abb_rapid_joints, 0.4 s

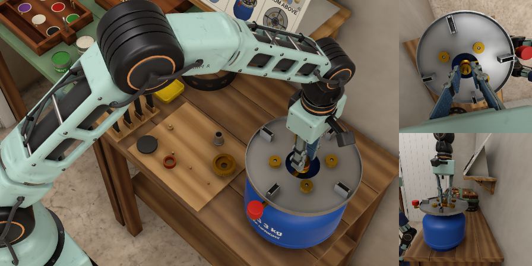R joints 25 40 5 85 -4 55 68, 554 -205 243, 0 0 -100, -100 -5 0, 26. Torso joints 390. Camera -5 -518 1214, 38 43 -82, 73 -68 -2
MoveAbsJ [24.7,40.2,4.8,85.3,-3.5,54.6,68.1], vmax, fine, tool0;
g_MoveTo 26.3;
Set_torso [390.4];

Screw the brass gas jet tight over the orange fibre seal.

MoveAbsJ [24.1,40.1,3.9,85.6,-2.8,54.5,70.5], vmax, fine, tool0;
g_MoveTo 0.3;
